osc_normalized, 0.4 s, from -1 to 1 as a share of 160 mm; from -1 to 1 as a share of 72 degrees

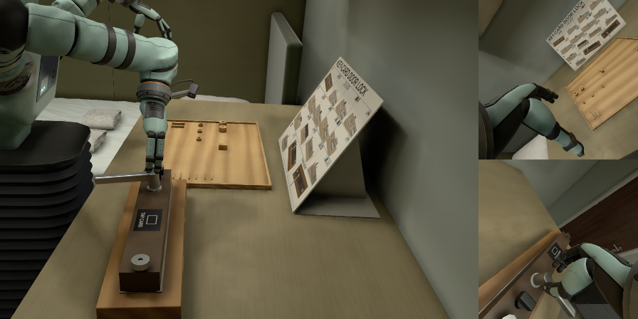R 421 -433 959, -12 -2 -99, 1 -100 2, 29, tips 13 18 104, 20 60 105, 5 60 106. L 383 131 1084, 0 0 -100, -100 0 0, 81, tips 13 10 103, 18 -89 104, 3 -90 105. Base. Camera 474 -1218 1327, 13 90 -41, 99 -12 5

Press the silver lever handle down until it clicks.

[0.000, 0.000, 0.000, 0.000, 0.000, 0.000, -0.29, 0.000, -0.159, 0.003, -0.032, 0.171, -0.002, 0.000, -0.153, -0.225, 0.000, 0.000, 0.000, 0.000, 0.000, 0.000, -1.00, 0.000, 0.000, 0.000, 0.000, 0.000, 0.000, 0.000, 0.000, 0.000, 0.000, 0.000, 0.000]
